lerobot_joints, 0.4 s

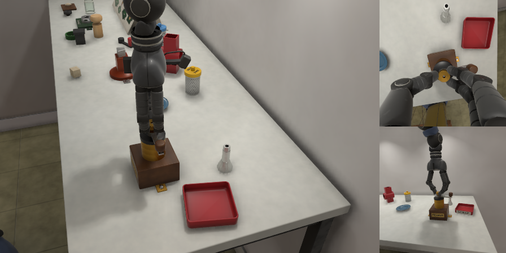R joints -21 147 6 110 -45 39 -100, 682 -480 156, 0 0 -100, -47 -88 0, 17, tips 0 -20 175, 15 19 177, -15 19 177. Torso joints 493. Base. Camera 408 -1071 618, 43 68 -59, 85 -53 2
{"j1.pos": -20.8, "j2.pos": 147.2, "j3.pos": 6.2, "j4.pos": 110.3, "j5.pos": -44.7, "j6.pos": 38.7, "j7.pos": -100.4, "grip.pos": 11, "thumb_x.pos": 0.0, "thumb_y.pos": -20.1, "thumb_z.pos": 175.3, "index_x.pos": 15.2, "index_y.pos": 18.6, "index_z.pos": 176.8, "middle_x.pos": -15.2, "middle_y.pos": 19.2, "middle_z.pos": 177.0, "t1.pos": 493.2, "forward.pos": 0.0, "left.pos": 0.0, "turn_left.pos": 0.0}

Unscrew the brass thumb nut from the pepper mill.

{"j1.pos": -20.7, "j2.pos": 147.1, "j3.pos": 5.9, "j4.pos": 110.8, "j5.pos": -44.1, "j6.pos": 38.3, "j7.pos": -143.5, "grip.pos": 1, "thumb_x.pos": 0.0, "thumb_y.pos": 6.7, "thumb_z.pos": 162.5, "index_x.pos": 15.2, "index_y.pos": -1.9, "index_z.pos": 168.2, "middle_x.pos": -15.2, "middle_y.pos": -1.8, "middle_z.pos": 168.4, "t1.pos": 493.4, "forward.pos": 0.1, "left.pos": 0.0, "turn_left.pos": 0.0}
